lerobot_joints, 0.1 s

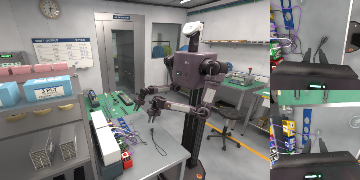R joints -24 0 10 117 -12 -66 84, 421 -279 134, 45 -5 -89, -88 -19 -43, 26. L joints 12 5 -46 93 -58 -82 6, 379 -60 121, 22 -9 -97, -97 13 -22, 26. Torso joints 922. Base. Camera 911 737 790, -40 -84 -36, -90 44 -2
{"right_j1.pos": -23.6, "right_j2.pos": -0.2, "right_j3.pos": 9.9, "right_j4.pos": 116.9, "right_j5.pos": -12.1, "right_j6.pos": -66.1, "right_j7.pos": 83.9, "right_grip.pos": 24, "left_j1.pos": 12.5, "left_j2.pos": 4.8, "left_j3.pos": -45.7, "left_j4.pos": 92.8, "left_j5.pos": -57.7, "left_j6.pos": -82.0, "left_j7.pos": 6.3, "left_grip.pos": 24, "t1.pos": 921.8, "forward.pos": 0.0, "left.pos": 0.0, "turn_left.pos": 0.0}

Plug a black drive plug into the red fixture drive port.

{"right_j1.pos": -23.6, "right_j2.pos": -0.1, "right_j3.pos": 9.8, "right_j4.pos": 117.0, "right_j5.pos": -12.1, "right_j6.pos": -66.1, "right_j7.pos": 83.9, "right_grip.pos": 24, "left_j1.pos": 11.2, "left_j2.pos": 0.0, "left_j3.pos": -39.6, "left_j4.pos": 86.4, "left_j5.pos": -63.9, "left_j6.pos": -79.5, "left_j7.pos": 0.7, "left_grip.pos": 24, "t1.pos": 921.8, "forward.pos": 0.0, "left.pos": 0.0, "turn_left.pos": 0.0}
